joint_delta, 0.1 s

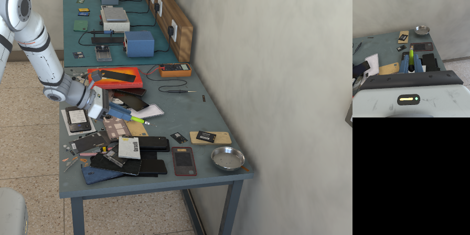R joints -67 40 111 -92 57 -33, 455 447 150, 89 -5 -46, -7 -100 -2, 13. Torso joints 462. Camera 305 -590 837, 24 80 -55, 97 -23 8

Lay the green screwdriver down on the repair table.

R423529500510573546487
